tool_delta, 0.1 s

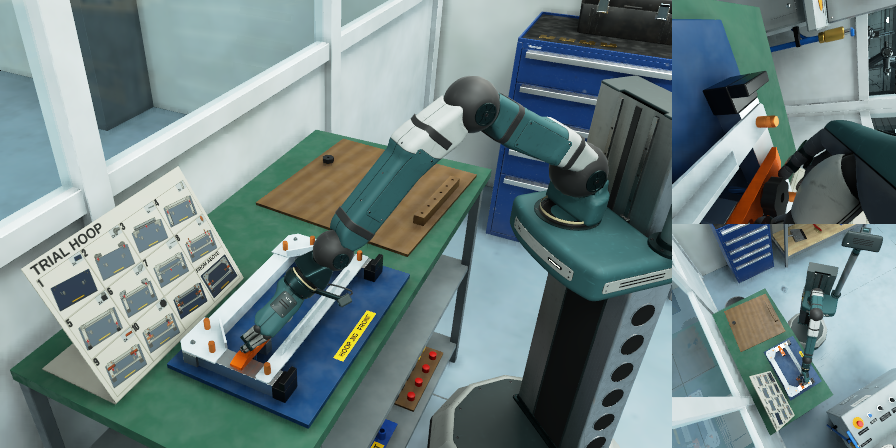R -152 851 888, -51 81 29, -49 0 -87, 28, tips 15 17 124, 15 77 126, 6 44 74. Base. Camera 1746, 0 55 83, 100 -1 0

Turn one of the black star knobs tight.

R500500501500500500496t501505500i500494500m500500500 B500500500
